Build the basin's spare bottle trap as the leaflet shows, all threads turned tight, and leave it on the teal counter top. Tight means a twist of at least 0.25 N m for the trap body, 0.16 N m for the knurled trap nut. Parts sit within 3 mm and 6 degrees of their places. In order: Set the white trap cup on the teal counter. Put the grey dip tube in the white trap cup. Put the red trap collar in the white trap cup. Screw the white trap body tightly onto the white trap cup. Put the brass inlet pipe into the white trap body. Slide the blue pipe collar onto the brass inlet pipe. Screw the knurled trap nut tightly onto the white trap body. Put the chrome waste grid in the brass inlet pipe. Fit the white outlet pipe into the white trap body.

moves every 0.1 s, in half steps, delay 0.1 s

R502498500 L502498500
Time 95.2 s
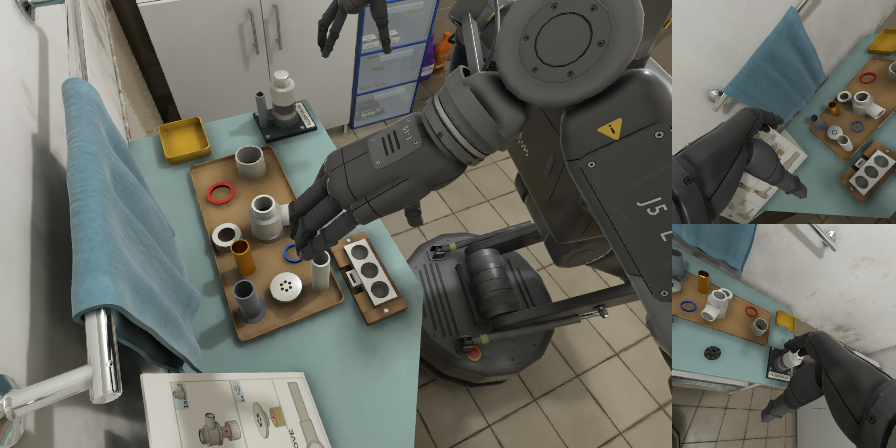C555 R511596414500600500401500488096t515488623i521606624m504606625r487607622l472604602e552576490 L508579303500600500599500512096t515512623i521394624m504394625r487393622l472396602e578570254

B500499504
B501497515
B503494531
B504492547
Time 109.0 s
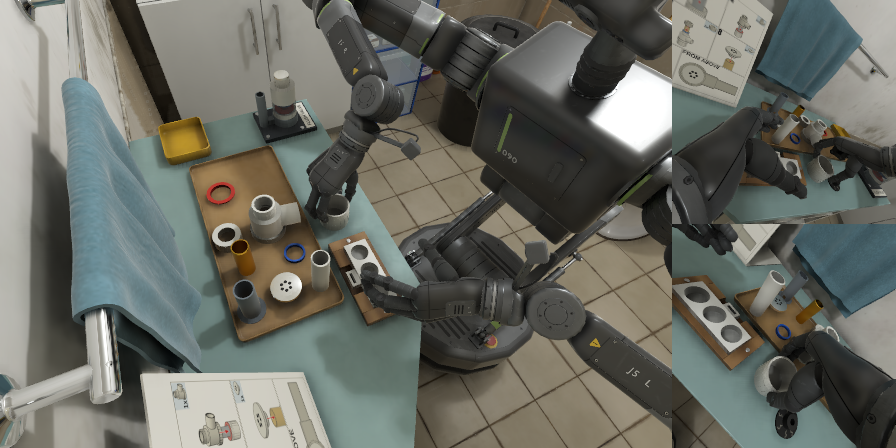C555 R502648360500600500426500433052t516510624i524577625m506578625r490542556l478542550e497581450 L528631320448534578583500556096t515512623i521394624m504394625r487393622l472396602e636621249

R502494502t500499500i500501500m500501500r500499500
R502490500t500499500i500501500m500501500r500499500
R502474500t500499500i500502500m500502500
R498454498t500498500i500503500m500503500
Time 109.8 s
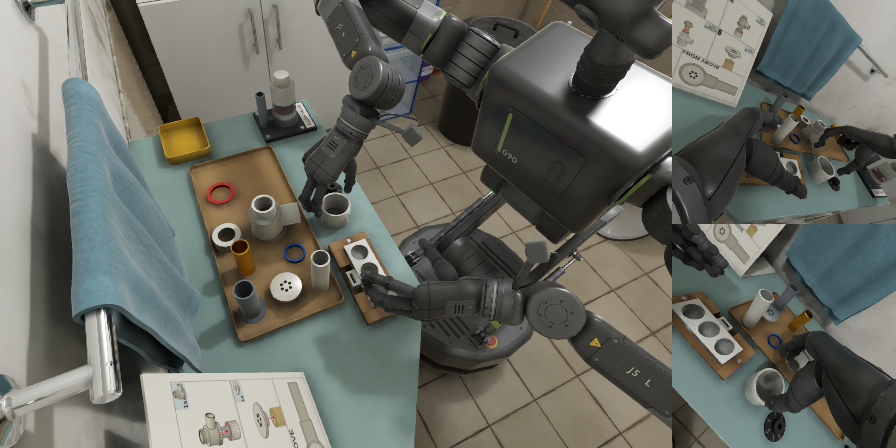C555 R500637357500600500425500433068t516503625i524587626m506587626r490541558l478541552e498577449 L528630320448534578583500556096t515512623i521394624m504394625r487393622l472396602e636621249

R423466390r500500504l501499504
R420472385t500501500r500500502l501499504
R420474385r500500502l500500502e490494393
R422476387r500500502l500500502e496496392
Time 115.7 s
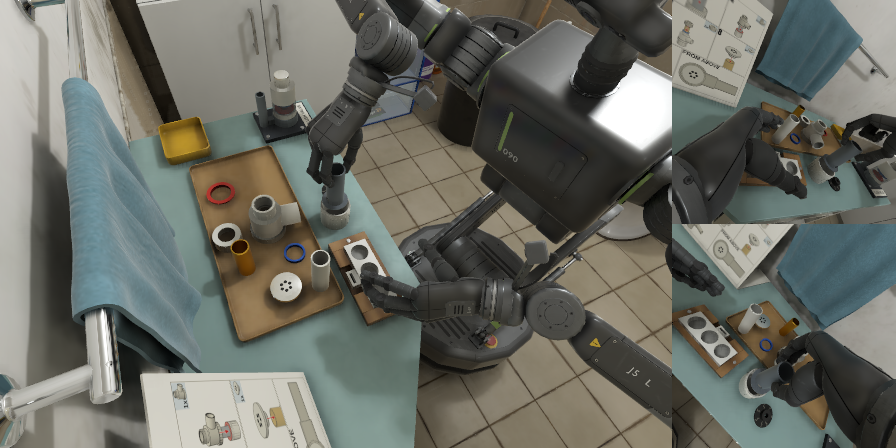C555 R503624361500600500425500433027t515525624i524567625m506567625r490543556l478542551e502573455 L528631320448534578583500556096t515512623i521394624m504394625r487393622l472396602e636621250

hold
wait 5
R506502501500500502500
R508508501
R508514501500500502500
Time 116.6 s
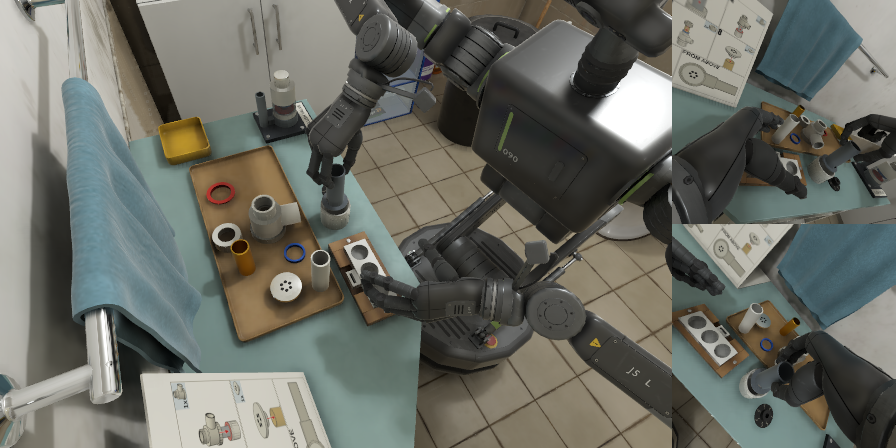C555 R503625361500600500426500433027t515525624i524567625m506567625r490543556l478542551e502573454 L528631320448534578583500556096t515512623i521394624m504394625r487393622l472396602e636621250

R504516501500500502500
R502520500
R502524500
R502528502
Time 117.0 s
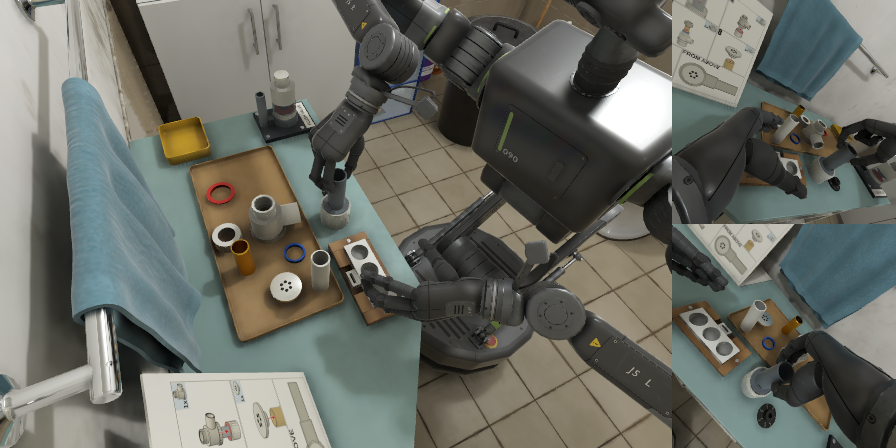C555 R503628361498600500426499433027t515525624i524567625m506567625r490543556l478542551e501574454 L528631320448534578583500556096t515512623i521394624m504394625r487393622l472396602e636621250

R502532502
R502532502
R502530500
R502524500
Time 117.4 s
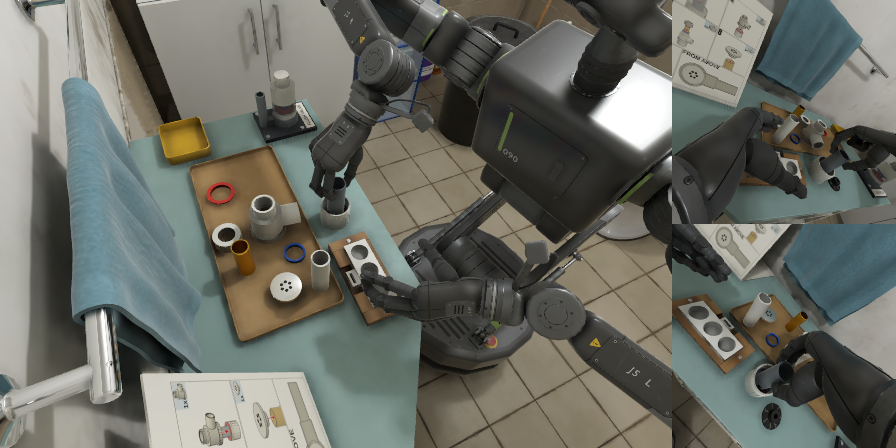C555 R503634361498600500426499433027t515525624i524567625m506567625r490543556l478542551e499576453 L528631320448534578583500556096t515512623i521394624m504394625r487393622l472396602e636621250

R502518500
R502510500
hold
hold
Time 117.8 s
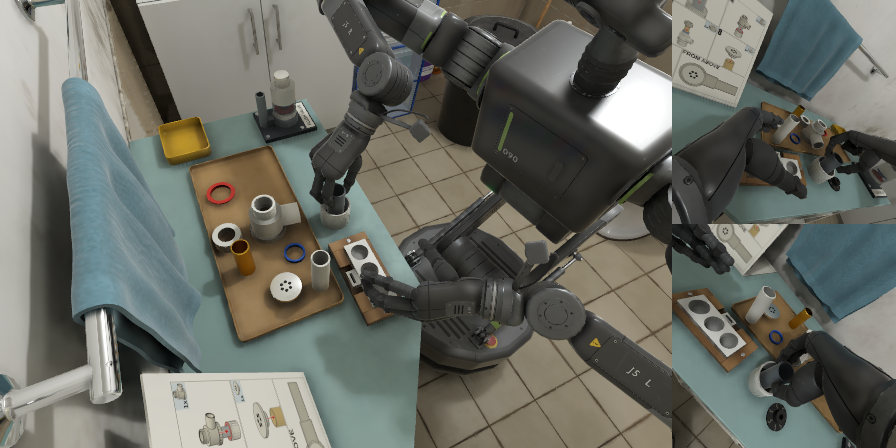C555 R504639361498600500426499433027t515525624i524567625m506567625r490543556l478542551e498578452 L528631320448534578583500556096t515512623i521394624m504394625r487393622l472396602e636621250

hold
R502496502t501507499i499496499m500496499e504490503
Rt501500500i500499500m500499500e504490501
R502494500t500499500i500501500m500501500
R502490500t500499500i500502500m500502500
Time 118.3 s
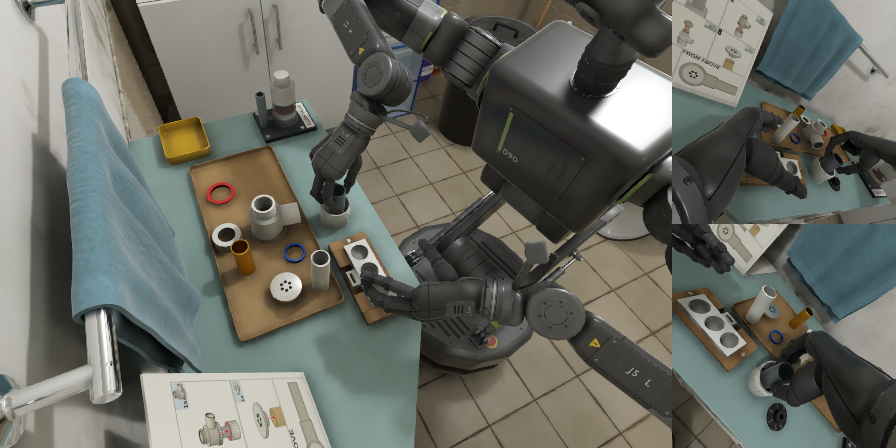C555 R504639361498600500426499433028t516524624i524567625m506567625r490543556l478542551e499577452 L528631320448534578583500556096t515512623i521394624m504394625r487393622l472396602e636621250

R500472500t500499500i500503500m500503500
R498454502500498500500t500498500i500503500m500503500
R483438506500488500500t499492500i500509500m500509500r500498504l501498502
R460438510500476500500t499487500i500513500m500513500l501497503
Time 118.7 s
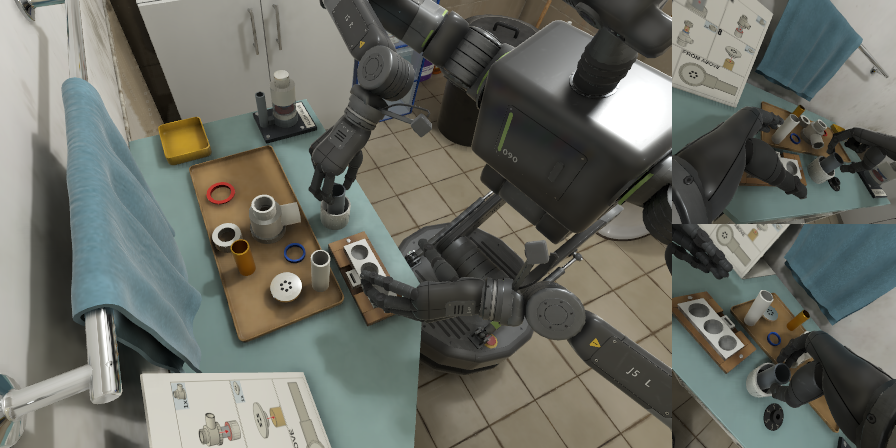C555 R503634361498600500426499433033t516522624i524570625m506571625r490543556l478542551e500576453 L528631320448534578583500556096t515512623i521394624m504394625r487393622l472396602e636621250

R420456518500466500500t500485500i500515500m500515500r500498507l500499504
R387480526500460498500t500490500l500499503
R366500533500456498500
R360506534500452500500r500500502l500500502
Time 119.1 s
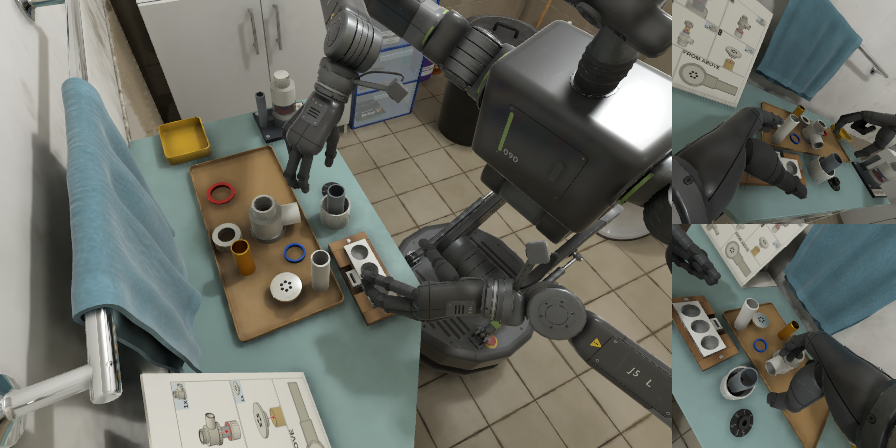C555 R490626363499600500440500420063t515508625i524586626m506586626r490541562l478540555e503581462 L528631320448534578583500556096t515512623i521394624m504394625r487393622l472396602e636621250

R360508534500452502500r500500502l500500502e492522497
R362510532500450502500r500500502e481510475
R366522531500448502500r500500502l501500502
R375540528500446502500
